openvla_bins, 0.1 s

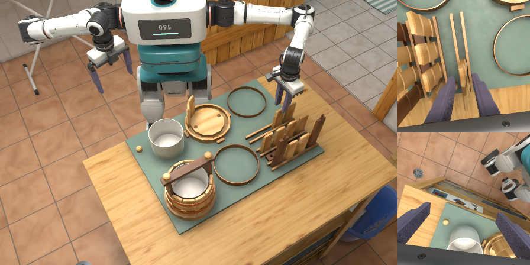R -316 -200 1388, 3 58 81, 71 -58 39, 128. L 328 -107 1453, 2 58 81, -51 -69 51, 33. Base. Camera 1282, -2 -58 -81

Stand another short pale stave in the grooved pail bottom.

128 128 128 128 128 128 255 128 129 129 128 128 128 65 128 128 128
